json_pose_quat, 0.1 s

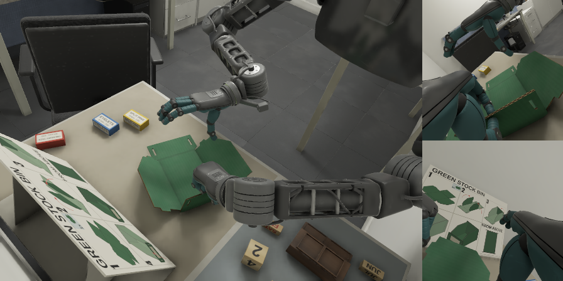R 500 -189 941, 58 -3 -81, 75 -36 55, 96, tips 16 -37 106, 21 129 107, 4 130 108, -13 130 105. L 553 -56 882, -3 -19 -98, 21 96 -19, 0, tips 17 -33 107, 20 -47 105, 6 -45 63, -10 -43 56. Base. Camera 897 191 1503, -55 -42 -72, -70 70 13
{"right": {"position": [0.500, -0.189, 0.941], "rotation": [0.184, 0.787, 0.536, 0.245], "gripper": 0.096, "thumb": [0.016, -0.037, 0.106], "index": [0.021, 0.129, 0.107], "middle": [0.004, 0.130, 0.108], "ring": [-0.013, 0.130, 0.105]}, "left": {"position": [0.553, -0.056, 0.882], "rotation": [0.007, -0.109, -0.989, 0.098], "gripper": 0.000, "thumb": [0.017, -0.033, 0.107], "index": [0.020, -0.047, 0.105], "middle": [0.006, -0.045, 0.063], "ring": [-0.010, -0.043, 0.056]}, "base": [0.000, 0.000, 0.000]}

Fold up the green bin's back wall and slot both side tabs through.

{"right": {"position": [0.457, -0.164, 0.939], "rotation": [0.184, 0.787, 0.524, 0.269], "index": [0.021, 0.130, 0.107]}, "left": {"position": [0.550, -0.056, 0.875], "rotation": [0.008, -0.108, -0.989, 0.096], "thumb": [0.020, -0.048, 0.096], "index": [0.024, -0.032, 0.094], "ring": [-0.011, -0.042, 0.056]}}
